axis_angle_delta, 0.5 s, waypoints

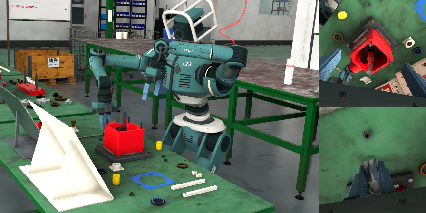R 473 -111 75, 2 11 -99, -98 21 0, 19. L 458 161 278, 6 -17 -98, 93 37 0, 110. Base. Camera 1742 1422 654, -71 -67 -23, -69 72 6

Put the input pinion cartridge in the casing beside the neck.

right position: 0.7 3.1 0.2; rotation: 0.95 -0.28 0.16 0.7; gripper: 0.0
left position: 0.0 0.0 0.0
base: 0.0 0.0 0.0
